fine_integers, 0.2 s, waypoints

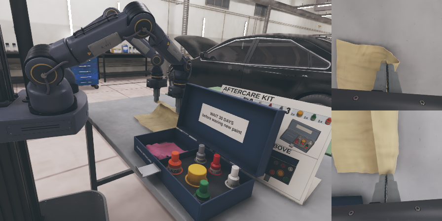R 598 -124 98, 0 0 -100, 98 20 0, 2. L 555 89 98, 0 0 -100, 98 20 0, 2. Base. Camera 180 -953 403, 37 87 -32, 93 -37 4
59753,-12421,9816,-19818,-24350,-13,233,55487,8906,9837,19861,24340,-48,190,0,0,0

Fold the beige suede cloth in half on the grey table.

52581,-13911,7562,-19798,-24341,-4,443,48719,7659,7557,19757,24445,-49,0,-21,-34,0
